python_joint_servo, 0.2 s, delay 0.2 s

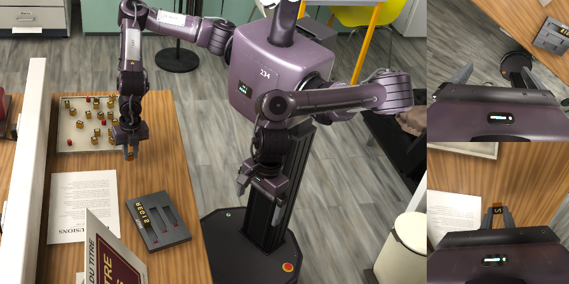R joints 104 47 -116 108 -73 4 78, 451 -216 893, 0 0 -100, -95 31 0, 21. L joints 157 45 -147 101 -82 40 127, 457 332 1127, 0 0 -100, 0 -100 0, 110. Torso joints 716. Base. Camera 1175 827 2029, -56 -52 -64, -74 67 10
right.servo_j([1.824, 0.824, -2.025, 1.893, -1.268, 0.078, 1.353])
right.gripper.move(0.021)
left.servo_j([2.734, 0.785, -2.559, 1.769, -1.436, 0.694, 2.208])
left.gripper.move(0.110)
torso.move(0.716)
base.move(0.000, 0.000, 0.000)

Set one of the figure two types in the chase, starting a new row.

right.servo_j([1.790, 0.446, -1.976, 1.761, -1.229, 0.132, 1.590])
right.gripper.move(0.000)
left.servo_j([2.735, 0.788, -2.560, 1.771, -1.436, 0.693, 2.208])
